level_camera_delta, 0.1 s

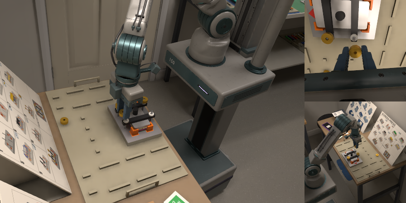R 0 635 657, -1 100 0, 57 1 -82, 25. Base. Camera 746, 9 66 75, 99 -14 0

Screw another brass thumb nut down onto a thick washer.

R510505509500474500494 B500500500
